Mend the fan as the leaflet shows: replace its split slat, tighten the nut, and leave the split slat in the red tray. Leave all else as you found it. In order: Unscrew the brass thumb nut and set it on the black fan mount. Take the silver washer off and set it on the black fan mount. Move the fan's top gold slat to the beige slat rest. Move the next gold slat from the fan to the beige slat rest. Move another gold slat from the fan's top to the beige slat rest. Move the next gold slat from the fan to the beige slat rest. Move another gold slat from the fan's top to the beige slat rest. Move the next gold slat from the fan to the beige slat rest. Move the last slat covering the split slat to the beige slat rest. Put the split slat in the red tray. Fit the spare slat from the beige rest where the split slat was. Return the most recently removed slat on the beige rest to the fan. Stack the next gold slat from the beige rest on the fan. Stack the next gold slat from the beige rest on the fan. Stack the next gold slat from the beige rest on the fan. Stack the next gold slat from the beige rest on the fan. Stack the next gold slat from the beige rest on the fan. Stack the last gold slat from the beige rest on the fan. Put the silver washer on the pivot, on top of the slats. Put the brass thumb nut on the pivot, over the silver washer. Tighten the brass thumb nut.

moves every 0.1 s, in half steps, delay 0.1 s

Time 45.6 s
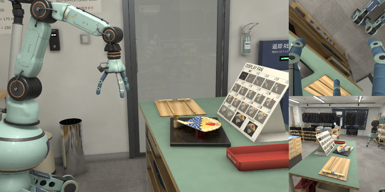C512 R467566583500600500458500591142t500418647i571541647m429541647e388474607

hold
B504500497
B513498491
B526496482
B539494474
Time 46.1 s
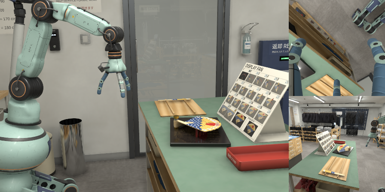C512 R469566582500600500460500592142t500418647i571541647m429541647e390474607

B550493466
B556491461
B560490459
B561490458
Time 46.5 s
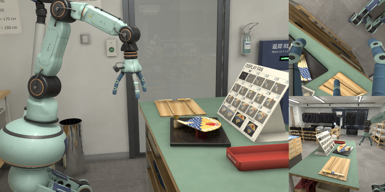C512 R491566576500600500471500596142t500418647i571541647m429541647e416474610

B560490458
B554492463
B547493468
B536495475
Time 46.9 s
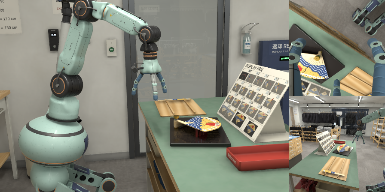C512 R510566567500600500483500598142t500418647i571541647m429541647e440474610

B524496483
B511498492
hold
hold
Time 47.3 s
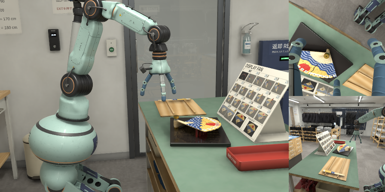C512 R516566564499600500486500599142t500418647i571541647m429541647e447474610

hold
hold
hold
hold
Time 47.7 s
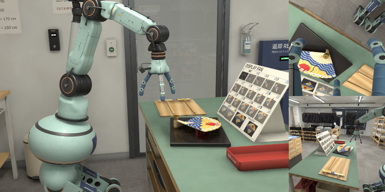C512 R515566564500600500486500599142t500418647i571541647m429541647e446474610

E501501
E513514
E536540
E559567
E570579
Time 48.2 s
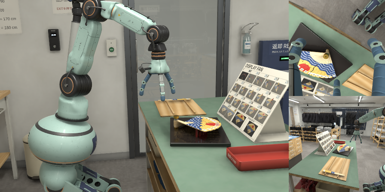C512 R515566564500600500486500599142t500418647i571541647m429541647e446474610

E559567
hold
hold
hold
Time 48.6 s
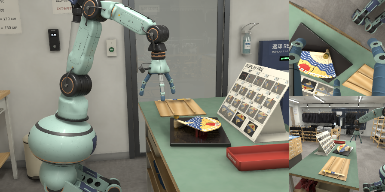C512 R515566564500600500486500599142t500418647i571541647m429541647e446474610

hold
hold
hold
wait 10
R504502501500530500500t500511500i491495500m509495500
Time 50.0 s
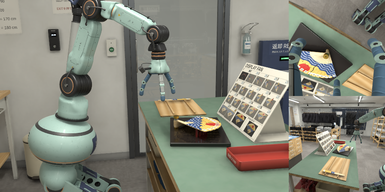C512 R515566564500600500486500599142t500418647i571541647m429541647e446474610

R506504500500562500500t500512500i490494500m510494500
R508506499500578500500t500511500i491495500m509495500
R511506500500584500500t500507499i491495499m509495499
R513506500500586500500t500506500i491495500m509495500
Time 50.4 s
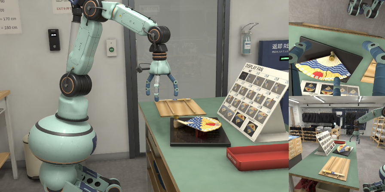C512 R516567564500600500531500595123t500431647i560535647m440535647e447474609

R511506500500588500500t500505500i491495500m509495500
R511508500502588499500t500506500i490494500m510494500
R511508500501590497500t500507500i490494500m510494500
R510506499500588500500t500508500i490494500m510494500
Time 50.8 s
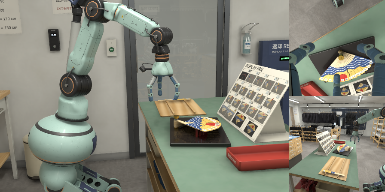C512 R519568565500600501584500555100t500438647i548528647m452528647e449475608

R511506500500586500500t500508500i490494498m510494498
R511506500500588500500t500508500i490494494m510494494
R511506500500588500500t500508500i490494490m510494490
R510506499500588500500t500508500i489494488m511494488
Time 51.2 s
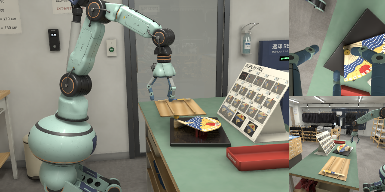C512 R521570565500600500600500492073t500448647i535520643m465520643e451476607

R510506499500590500500t500512494i490494492m510494492
R511506500500590500500t500512490i495497495m505497495
R511506500499588498500t500512488
R511506500499588498500t500511491i497499499m503499499
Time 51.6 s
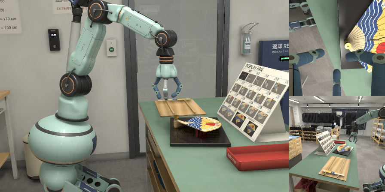C512 R524571564500600500567500425046t500465637i525514633m475514633e454477606

R509508501502588499500t500509495
R511508500502590499500t500503501i498499499m502499499
R511508500500588500500t500499503i493496497m507496497
R511508500500588500500t500497500i500499500m500499500
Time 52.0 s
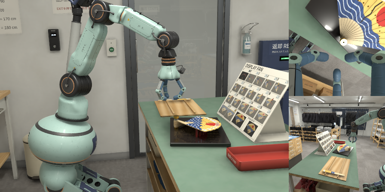C512 R526573565500600500506500400037t500471635i522513631m478513631e456478605

R511508500500586500500t500502497i501500501m499500501
R510510499500588500500t500504498
R510512499500588500500
R511512500499588498500t500502500
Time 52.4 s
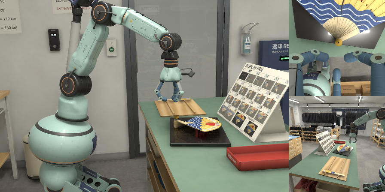C512 R528575564500600500450500413036t500473633i522513632m478513632e457479605

R511514500499588498500
R509516501500588500500
R511518500500588500500
R510518499500582500500
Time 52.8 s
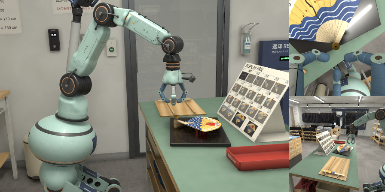C512 R531578565500600500404500470036t500474633i522513632m478513632e460481603

R508516499500570500500
R504510501500542500500
hold
hold
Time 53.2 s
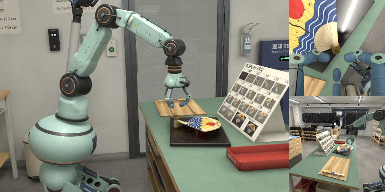C512 R532581565499600500400499504036t500474633i522513632m478513632e462482603

hold
R504520499499510498500t500502499i498499499m502499499
R505538496499518498500t500504498i495497498m505497498
R505548496502518499500t500501500i499500501m501500501
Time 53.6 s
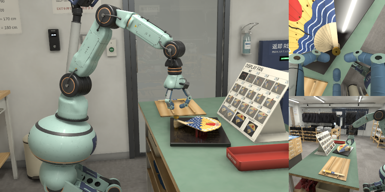C512 R532584564500600500400500509034t500475632i522512632m478512632e463482602

R503546497502514499500t500499501i501501501m499501501
R501540497500508500500t500498501
R502532499
R500516500
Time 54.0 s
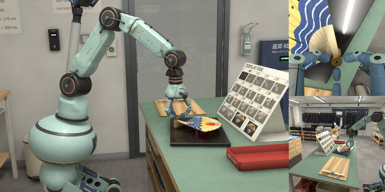C512 R533593564500600500402500518033t500475633i521512632m479512632e467485600

R500506500
hold
R500500500
Rt500506500i495497500m505497500
Ri491495500m509495500
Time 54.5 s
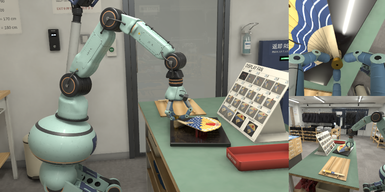C512 R533594564500600500402500517034t500475633i522513632m478513632e468486600

Rt500505500i494497500m506497500
Rt500503500i496497500m504497500
Rt500503500i500500499m500500499
Rt500500499i496498498m504498498
Rt500504496i490494493m510495493
Rt500508493i484491489m515491489
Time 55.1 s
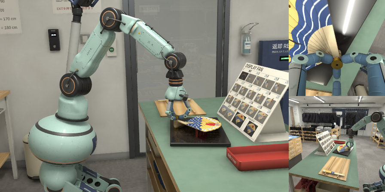C512 R533594564500600500402500517021t500481633i516509633m485509633e467486600

R500500500500492500500t500510493i484491488m516491488
R502498499500452500500m515492490
R502498499500408500500t500509495m515493490
R501498497497388499500t500507496i488490491m514496491
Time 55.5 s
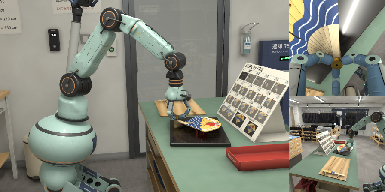C512 R533595564500600500402500482018t500483631i512512632m485505631e468486600

R501498497497384499500t500508495i488486489m517496489
R502498499500384500500i490486490m518498490
R502498499500384500500i490485490m518499490
R504498499500382500500
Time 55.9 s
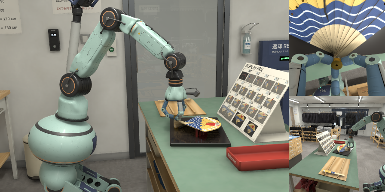C512 R533595564500600500441500419017t500483631i513510632m484505632e467486600

R504498499498382501500
R504498499498384501500
R504498501500384500500
R504498501500384500500
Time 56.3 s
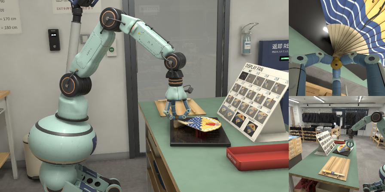C512 R533594563500600500537500407017t500482631i514508632m486507632e467486600

R504498501500384500500
R503498503498384501500
R503498503498382501500
R501498504500384500500
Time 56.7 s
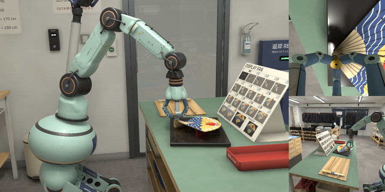C512 R533594563501600500591499459017t500481631i514508632m487507631e468486600

R501498502500384500500
R501498502498384501500
R501498502498384501500
R499498503498384501500
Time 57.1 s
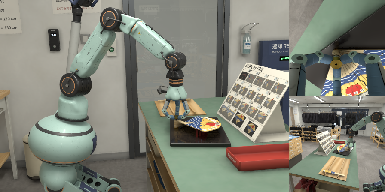C512 R533594564501600500590499543017t500481631i515507632m488508631e468486600

R499498503498384501500
R498498501498384501500i486490488m513494491
R498498501500384500500
R497498499500384500500
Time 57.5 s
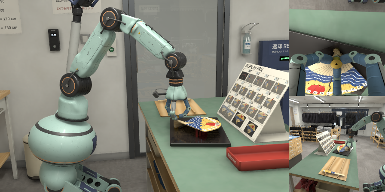C512 R533594564500600500524500597017t500481631i515507632m488508631e468486600

R497498499498382501500
R499498498498384501500
R499498496500390500500
R499498496499434498500
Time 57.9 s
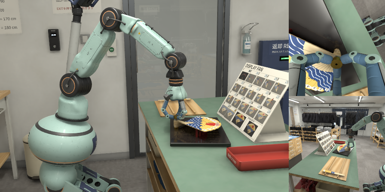C512 R533594564500600500440500580017t500482631i515508632m488508631e468486600

R501498497499478498500
R501498497500496500500
Rm513493491
R500500500500500500500
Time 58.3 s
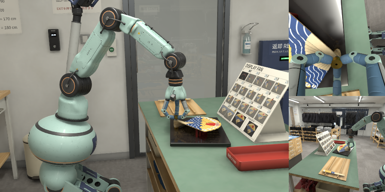C512 R533594564500600500425500567017t500482631i515508632m488508632e467486600

hold
hold
hold
R501498497500508500500t500508496i488491490m511494492
R501498496500520500500t500503498i494496496m505497497
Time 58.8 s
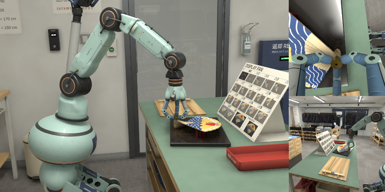C512 R533594564500600500427500568017t500482631i515508632m487508632e467486600

R501498497500554500500t500499500i500501500m499500500
R501498497500590500500t500497500i502501500m498501500
R499500498502608499500t500495500i504501500m497502500
R500500500502612499500
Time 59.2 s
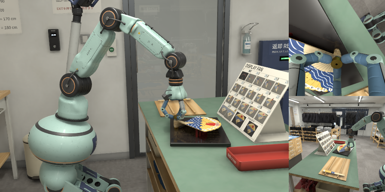C512 R533594564500600500466500594022t500479632i517509633m485510632e467486600

R502500499500610500500t500499500
R502500499500610500500i501501500m498500500
R500500500502608499500i501501500m497501500
R500500500502612499500t500500501i501501500
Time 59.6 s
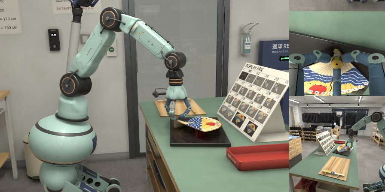C512 R533594564501600500556500583027t500477632i520510633m482510632e467486600

R500500500500610500500i500501500m498501500
R500500500501610502500i500501500
R500500500502608499500
R501502497502610499500
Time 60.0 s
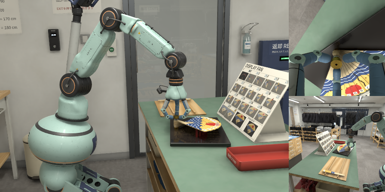C512 R533594564500600500597500524029t500477633i520511633m481511632e467486600

R499500498502608499500
R499500498500610500500
R500500500500610500500
R500500500500610500500
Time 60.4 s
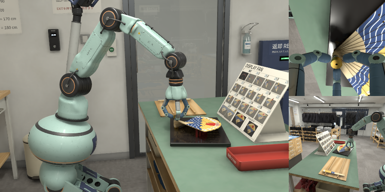C512 R533594563500600500584500445030t500477633i520511633m480511632e467486600

R499500498502610499500
R497500499502608499500
R498500501500610500500
R498500501500610500500
